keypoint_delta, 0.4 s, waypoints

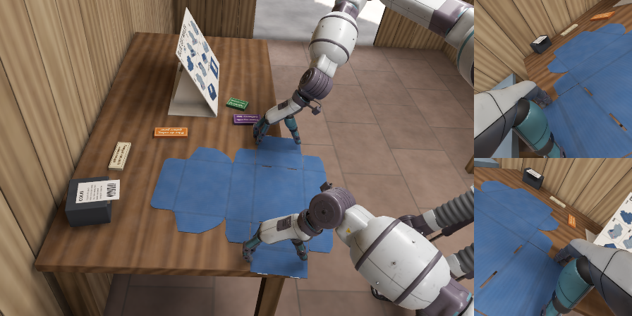R 207 865 1063, 11 99 -1, -99 11 8, 119, tips 21 -14 152, 30 130 153, 6 130 155. L 165 866 582, 10 100 -1, 99 -10 -9, 119, tips 22 14 152, 30 -130 153, 6 -130 155. Base. Camera 1673, 5 67 74, 100 -7 0

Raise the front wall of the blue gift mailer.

R504503500505497499505503501t500500500i500500500m500498501 L503504499504497501505503501t500500500i500500500m500505501 B500499500
